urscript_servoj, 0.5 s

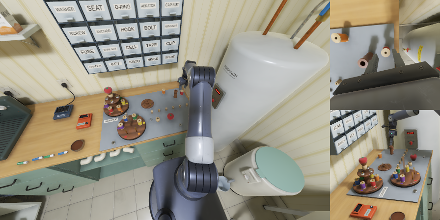R joints 16 63 43 6 64 -34, 710 -155 83, 19 5 -98, 27 -96 1, 42. Torso joints 560. Base. Camera 24 144 700, 61 -13 -78, -20 -98 1
servoj([0.2763, 1.0982, 0.7556, 0.1134, 1.1134, -0.5878])
rq_move(158)
set_torso([0.560])
set_base([0.000, 0.000, 0.0000])

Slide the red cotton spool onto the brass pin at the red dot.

servoj([0.2757, 1.1173, 0.7733, 0.1128, 1.0700, -0.5863])
set_base([0.000, 0.000, -0.0001])
